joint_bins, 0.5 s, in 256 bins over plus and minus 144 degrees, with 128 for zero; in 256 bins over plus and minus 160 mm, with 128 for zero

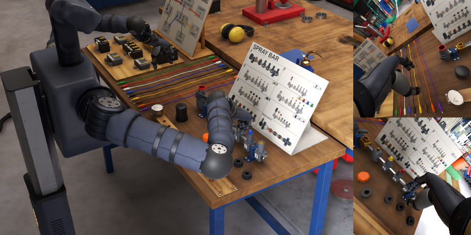R joints 71 51 -80 114 47 -63 53, 551 -159 981, 5 2 -100, 96 28 5, 24, tips 15 27 124, 23 66 126, 7 66 126, -10 41 66, -22 39 59. L joints 92 76 -89 124 59 -73 63, 496 327 1062, 0 0 -100, -98 -18 0, 60, tips 15 -9 124, 24 -84 125, 6 -85 126, -10 -40 66, -21 -39 60. Torso joints 742. Base. Camera -232 -1348 1985, 35 76 -55, 89 -45 -5

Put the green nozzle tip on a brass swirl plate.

119 134 124 145 111 116 150 63 128 128 128 128 128 128 128 128 128 128 128 128 128 128 128 128 128 128 128 128 128 128 160 128 128 128 128 128 128 128 128 128 128 128 128 128 128 128 128 128 128 128
